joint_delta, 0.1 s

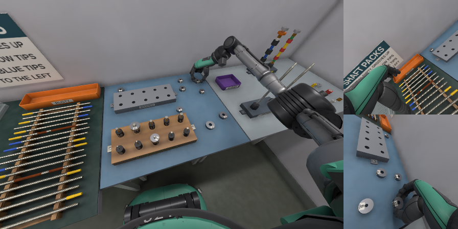R joints 74 37 -49 53 88 -71 -54, 667 -272 16, 0 0 -100, 55 83 0, 26, tips 15 25 124, 24 67 126, 6 65 125, -10 40 63, -21 39 57. L joints 18 66 36 127 75 -104 22, 408 386 246, 0 0 -100, -100 0 0, 96, tips 15 12 123, 21 -106 124, 4 -106 125, -13 -107 122, -28 -104 102. Torso joints 186. Camera 165 -15 420, 57 -14 -81, -18 -98 4

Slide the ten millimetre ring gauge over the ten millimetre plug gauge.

R513506503513498484515485t501511497i499494499m500495498r500500498l501500498 L500499501500500500500500
